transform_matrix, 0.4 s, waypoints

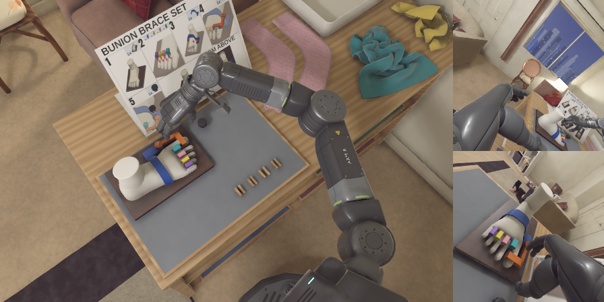R 638 -325 79, 10 -5 -99, 45 89 0, 64, tips 15 9 124, 24 92 126, 6 84 125, -10 40 66, -21 39 59. L 526 227 238, 11 -97 -21, -99 -12 2, 96, tips 15 12 123, 21 -106 124, 4 -106 125, -13 -107 122, -28 -104 102. Base. Camera 277 48 1019, 20 -36 -91, -87 -49 0
right matrix: -0.886 0.453 0.098 0.638 0.450 0.892 -0.049 -0.325 -0.110 0.000 -0.994 0.079; gripper: 0.064; thumb: 0.015 0.009 0.124; index: 0.024 0.092 0.126; middle: 0.006 0.084 0.125; ring: -0.010 0.040 0.066; little: -0.021 0.039 0.059
left matrix: 0.044 -0.993 0.110 0.526 -0.208 -0.117 -0.971 0.227 0.977 0.020 -0.212 0.238; gripper: 0.096; thumb: 0.015 0.012 0.123; index: 0.021 -0.106 0.124; middle: 0.004 -0.106 0.125; ring: -0.013 -0.107 0.122; little: -0.028 -0.104 0.102
base: 0.000 0.000 0.000

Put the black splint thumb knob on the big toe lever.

right matrix: -0.870 0.493 0.005 0.604 0.493 0.870 -0.004 -0.387 -0.007 -0.001 -1.000 0.073; gripper: 0.044; thumb: 0.015 0.018 0.124; index: 0.024 0.076 0.126; middle: 0.006 0.075 0.125; little: -0.021 0.039 0.060
left matrix: 0.044 -0.993 0.110 0.526 -0.208 -0.117 -0.971 0.226 0.977 0.020 -0.212 0.238
